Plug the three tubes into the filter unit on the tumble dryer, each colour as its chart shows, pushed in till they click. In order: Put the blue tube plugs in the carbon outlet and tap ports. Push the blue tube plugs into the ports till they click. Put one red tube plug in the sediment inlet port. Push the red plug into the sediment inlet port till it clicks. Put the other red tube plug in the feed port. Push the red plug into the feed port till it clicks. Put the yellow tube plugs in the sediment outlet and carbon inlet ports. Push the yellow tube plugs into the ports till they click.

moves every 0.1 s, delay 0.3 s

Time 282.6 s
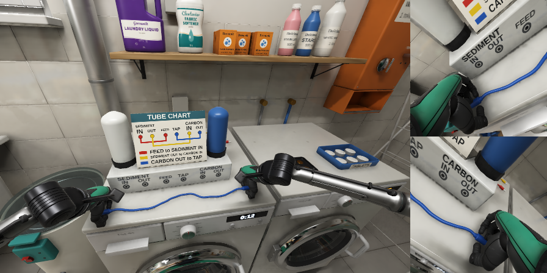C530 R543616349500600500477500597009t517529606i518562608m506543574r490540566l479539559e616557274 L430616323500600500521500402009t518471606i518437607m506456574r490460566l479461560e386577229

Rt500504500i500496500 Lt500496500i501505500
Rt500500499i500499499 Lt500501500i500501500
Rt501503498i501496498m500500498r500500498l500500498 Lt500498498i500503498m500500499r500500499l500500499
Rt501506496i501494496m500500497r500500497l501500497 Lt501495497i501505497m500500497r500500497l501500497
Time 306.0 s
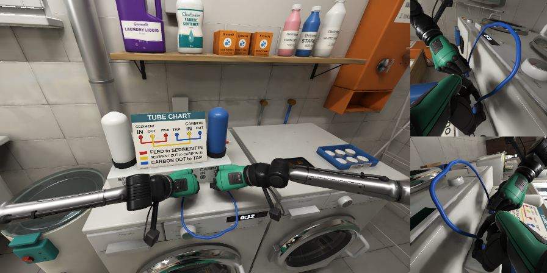C530 R519608350486571569402500480000t517536607i519553606m507545563r490543556l478541551e615549277 L488608343486571570402500481000t518464605i519446609m507455562r490457556l478458551e399553266

hold
R499500502t502512493i502490496 L499501500t500490495i502512492
R498500501t502513493 L499501499t500489495i502513492
R498499502i502490495 L499501498
R499499503 L500500497
R499499503
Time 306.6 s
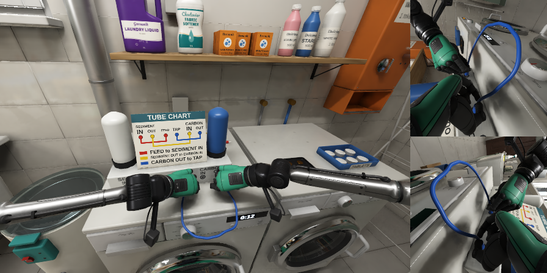C530 R519608349486571569402500480000t517536607i519552606m507545563r490543556l478541551e615549277 L488608343486571570402500481000t518463605i519446609m507455562r490457556l478458551e399553265

R499499503
hold
hold
R499499505
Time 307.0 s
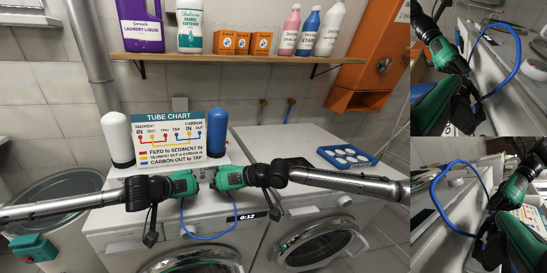C530 R519608349486571569402500480000t517536607i519552606m507545563r490543556l478541551e614549278 L487608343486571570402500480000t518463606i519446609m507455562r490457556l478458551e398553265

R498499508
R498499509
R498498509 L500501499
R499498509i502490496
R500499509
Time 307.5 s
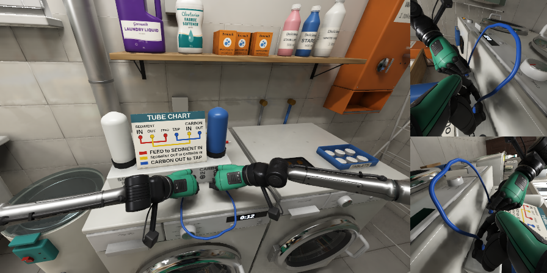C530 R518608350486572568402500480000t517536607i519552606m507545563r490543556l478541551e614549279 L487608343486570570402500480000t518463606i519446609m507455562r490457556l478458551e398553265

R500499509
R499499509
R497499509
R496499509
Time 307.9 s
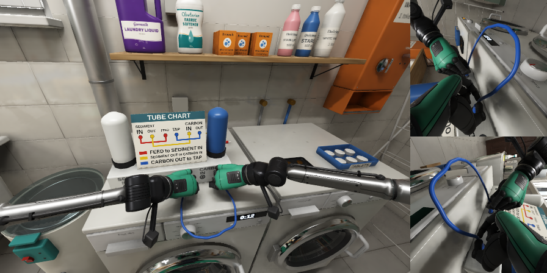C530 R518608351486572568402500480000t517536606i519552606m507545563r490543556l478541551e614549279 L487608343486570570402500480000t518463606i519446609m507455562r490457556l478458551e398553265

R497498509
R499498508
R501498508
R501499509
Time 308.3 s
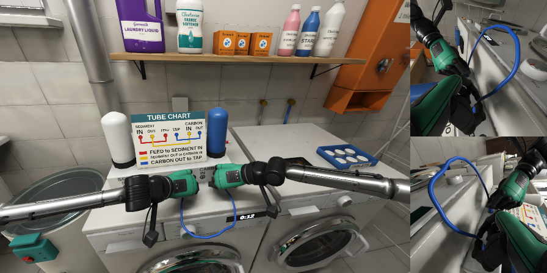C530 R518608351486572568402500480000t517536606i519552606m507545563r490543556l478541551e613549279 L487608343486570570402500480000t518463606i519446609m507455562r490457556l478458551e398553265

hold
R499499509
hold
R499499509
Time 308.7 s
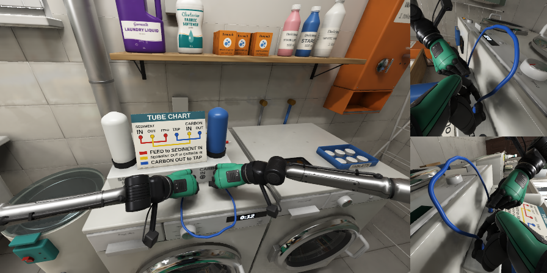C530 R518608352486572568402500480000t517536606i519552605m507545563r490543556l478541551e613549280 L487608343486570570402500480000t518463606i519446609m507455562r490457556l478458551e398553265

hold
hold
L500501501
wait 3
L500501502
hold
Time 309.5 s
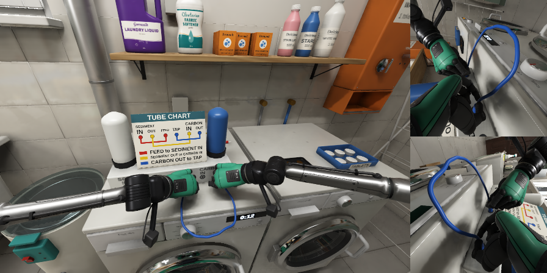C530 R518608352486572568402500480000t517536606i519552605m507545563r490543556l478541551e613549280 L487608343486570570402500480000t518463606i519446609m507455562r490457556l478458551e399553266

hold
L499501501
L500501502
L500501502
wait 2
R499499508 L499501500
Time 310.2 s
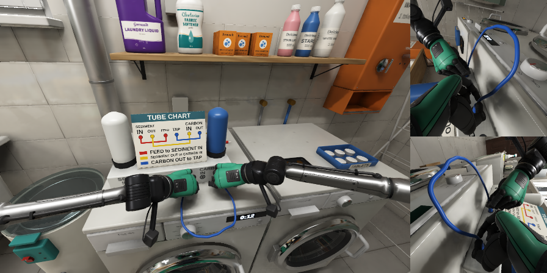C530 R518608352486572568402500480000t517536606i519552605m507545563r490543556l478541551e613549280 L487608343486570570402500481000t518463606i519446609m507455562r490457556l478458551e399553266

R500499507t501508496i501496499m500500502r500500502l500500501 L500501498t500494496i501508494m500501502r500501502l500501501
R501499505t500498499i499507501m500497504r500498506l500499503 L500501498t499503500i499496497m500501506r500501503l501503503
R502499503t500490501i498516502m499499509r500498505l501498507 Lt499511501i498486498m500501510r500502508l501502507
R502499500t500488502i497517503m499501508r500498507l500499505 L500500498t499512500i498485499m500501506r500501505l500501505
R501499495500501500500t500489503i498513502m500501506 L500498498t500510500m500500502l500500503
